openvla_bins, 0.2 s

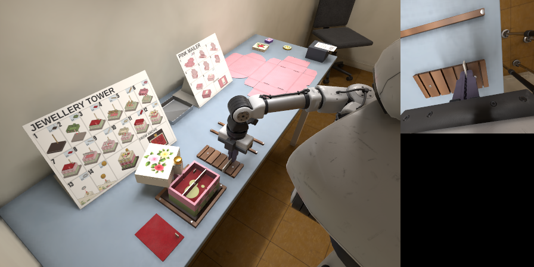R 118 88 908, -1 73 69, 81 42 -42, 2. Base. Camera 1525, 1 -72 -69

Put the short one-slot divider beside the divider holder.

128 130 130 128 128 128 0 128 128 128
